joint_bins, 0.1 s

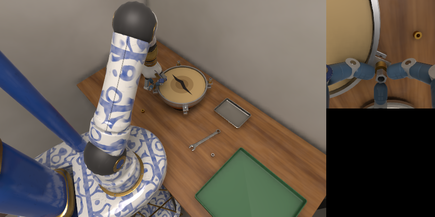R joints -36 37 26 109 -24 40 -84, 300 371 898, -1 0 -100, -94 34 1, 19, tips 0 -17 132, 15 9 133, -16 9 133. Torso joints 568. Base. Camera 172 -254 1642, 14 54 -83, 93 -35 -7

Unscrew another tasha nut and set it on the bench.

119 126 117 128 137 126 166 34 128 128 128 128 128 128 128 128 128 128 128 128 128
